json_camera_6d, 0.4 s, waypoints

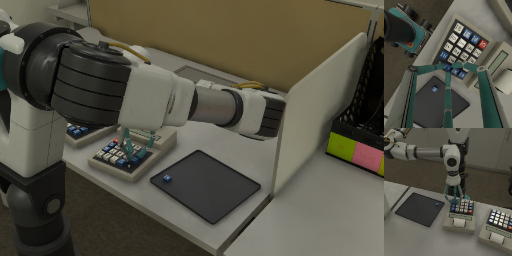R -169 75 1270, -7 82 58, 51 -47 72, 21, tips 0 -16 200, 16 9 200, -14 9 200. Camera 821, 1 -84 -55
{"arm": {"position": [-0.169, 0.075, 1.270], "rotation": [-0.860, -0.340, 0.379, 0.505, -0.469, 0.725], "gripper": 0.021, "thumb": [0.000, -0.016, 0.200], "index": [0.016, 0.009, 0.200], "middle": [-0.014, 0.009, 0.200]}}

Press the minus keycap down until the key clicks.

{"arm": {"position": [-0.169, 0.078, 1.271], "rotation": [-0.863, -0.288, 0.414, 0.504, -0.467, 0.726], "gripper": 0.006, "thumb": [0.000, -0.008, 0.200], "index": [0.008, 0.005, 0.200], "middle": [-0.008, 0.005, 0.199]}}
